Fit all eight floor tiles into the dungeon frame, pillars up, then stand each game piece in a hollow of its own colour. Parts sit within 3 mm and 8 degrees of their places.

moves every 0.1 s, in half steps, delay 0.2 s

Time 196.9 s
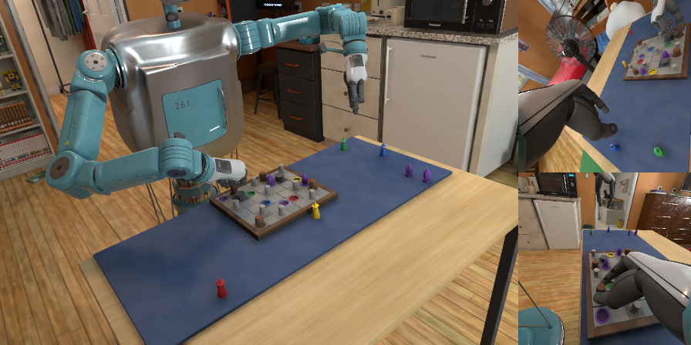C528 R470625472494581558599500511005t515534624i516563626m506544567e381600456 L556597514500600500502500600014t515474624i516432626m506457574e555553610

hold
Rt501506498m500500499
hold
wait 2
R497504500501500496500
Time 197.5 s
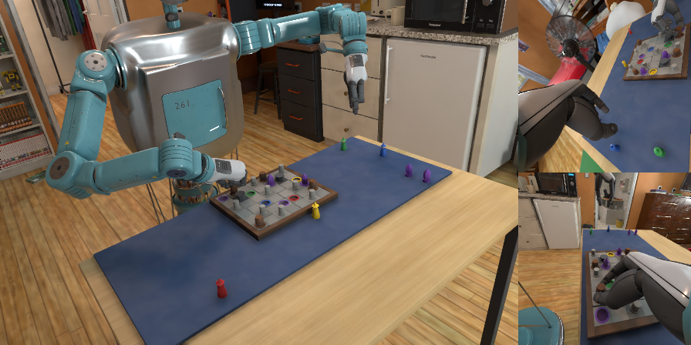C528 R470626472494582557599500510005t515534624i516563626m506544566e381600456 L556597514500600500502500600014t515474624i516432626m506457574e555553610

R494508501500500490500
R497510500
R500510500
R500512500
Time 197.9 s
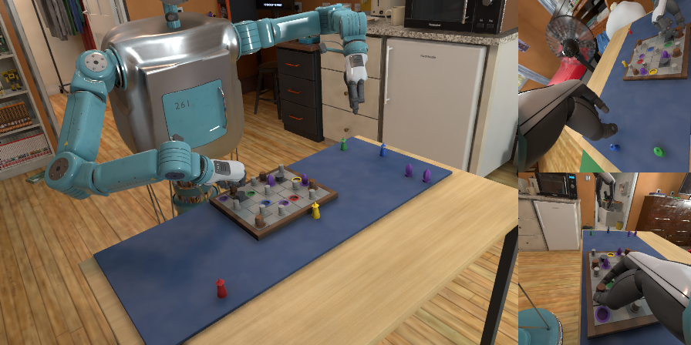C528 R469626472496582558599497510005t515534624i516563626m506544566e379601457 L556597514500600500502500600014t515474624i516432626m506457574e555553610

R499512502
R500508500
hold
hold
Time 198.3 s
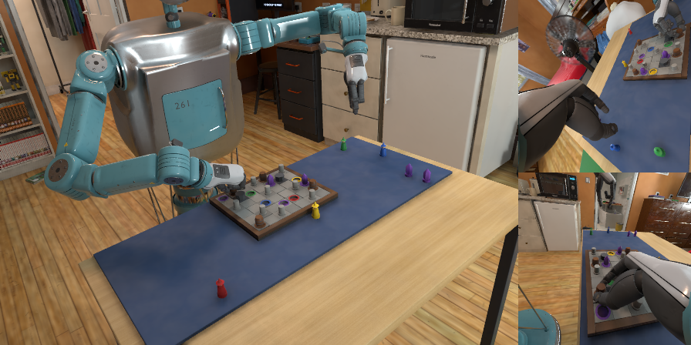C528 R469629472497582557599496510005t515534624i516563626m506544566e378602457 L556597514500600500502500600014t515474624i516432626m506457574e555553610

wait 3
Rt501504499i500496499
Rt500501500i500499500
Rt500499500i500501500
Rt500498500i500502500
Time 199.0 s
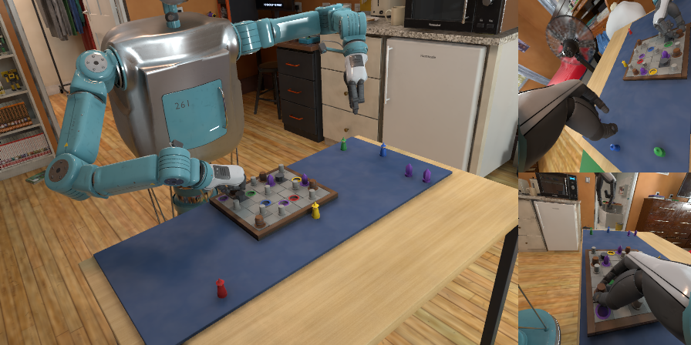C528 R469629472497582557599496510005t515533624i516563626m506544566e379602457 L556597514500600500502500600014t515474624i516432626m506457574e555553610

Rt500498500i500502500
Rt500497500i500503500
Rt500496500i500503500m500500501
Rt500496500m500501503
Rt500497500m500500504
